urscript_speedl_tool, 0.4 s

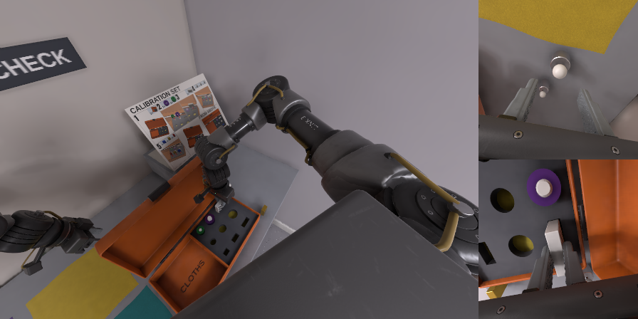R -76 617 319, 0 100 1, -84 -1 55, 15. L -474 588 171, 15 97 22, -83 0 56, 56. Base. Head -30 48. Camera 705, 0 74 67, 100 0 0

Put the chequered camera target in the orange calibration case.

speedl(in_tool([0.001, 0.000, 0.016, 0.00, 0.00, 0.00]), a=5) # right
rq_move(255) # right
speedl(in_tool([0.000, 0.000, 0.000, 0.00, 0.00, 0.00]), a=5) # left
rq_move(125) # left
set_base([0.000, 0.000, 0.000])
set_head([0.00, 0.00])
